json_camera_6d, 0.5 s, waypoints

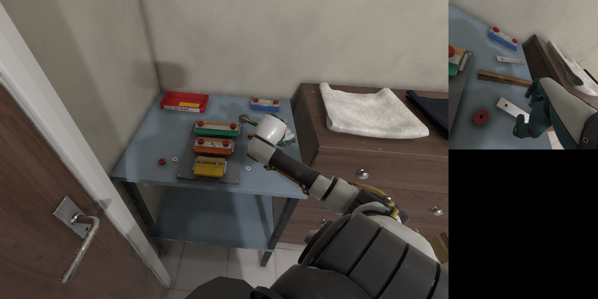R 187 -7 805, 4 64 77, 59 -64 50, 25, tips 16 19 107, 16 74 107, 6 44 74, -10 40 66, -21 39 59. Base. Head -39 44. Camera 611, 2 -70 -72
{"arm": {"position": [0.187, -0.007, 0.805], "rotation": [-0.809, -0.431, 0.399, 0.586, -0.640, 0.496], "gripper": 0.025, "thumb": [0.016, 0.019, 0.107], "index": [0.016, 0.074, 0.107], "middle": [0.006, 0.044, 0.074], "ring": [-0.010, 0.040, 0.066], "little": [-0.021, 0.039, 0.059]}, "base": [0.000, 0.000, 0.000], "head": [-0.688, 0.771]}

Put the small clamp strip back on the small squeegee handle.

{"arm": {"position": [0.186, 0.023, 0.838], "rotation": [-0.804, -0.435, 0.405, 0.593, -0.637, 0.493], "gripper": 0.025, "thumb": [0.016, 0.019, 0.106], "index": [0.016, 0.075, 0.108], "middle": [0.007, 0.043, 0.075], "ring": [-0.011, 0.040, 0.066], "little": [-0.021, 0.039, 0.059]}, "base": [0.000, 0.000, 0.000], "head": [-0.686, 0.772]}
